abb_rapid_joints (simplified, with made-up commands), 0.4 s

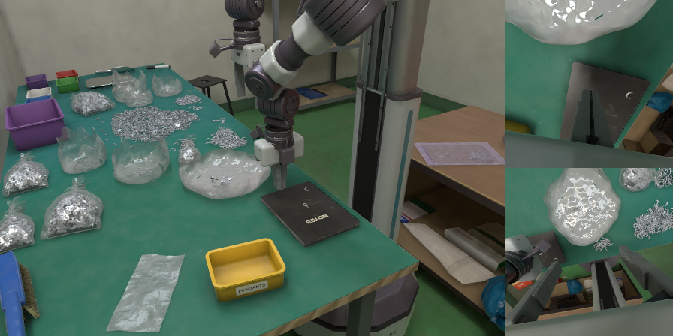R joints 98 0 -117 113 -62 -3 -159, 377 12 979, 0 0 -100, 0 -100 0, 104. L joints 70 30 -121 99 -51 -24 66, 389 184 792, 0 0 -100, -100 0 0, 2. Torso joints 854. Camera 781 885 1303, -36 -79 -49, -90 44 -5
T_ROB_R: MoveAbsJ [97.6,-0.3,-116.8,113.1,-62.4,-3.2,-159.2], v10, fine, tool0;
T_ROB_R: g_MoveTo 104.0;
T_ROB_L: MoveAbsJ [69.8,30.1,-120.8,99.1,-51.5,-23.7,65.7], v10, fine, tool0;
T_ROB_L: g_MoveTo 1.7;
Set_torso [854.4];

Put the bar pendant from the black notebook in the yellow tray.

T_ROB_R: MoveAbsJ [97.7,-0.3,-116.7,113.2,-62.5,-3.2,-159.1], v10, fine, tool0;
T_ROB_L: MoveAbsJ [76.3,35.0,-122.4,93.5,-49.5,-17.1,56.6], v300, fine, tool0;
T_ROB_L: g_MoveTo 0.0;
